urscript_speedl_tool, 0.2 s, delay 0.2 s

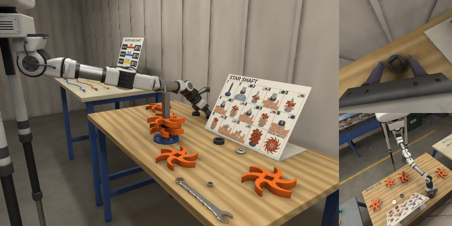R 229 427 1384, 64 74 18, 27 0 -96, 66. Base. Camera 446, 0 29 96, 100 0 0

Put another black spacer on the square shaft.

speedl(in_tool([0.000, 0.000, 0.000, 0.00, 0.00, 0.00]), a=5)
rq_move(174)
set_base([0.000, 0.000, 0.00])
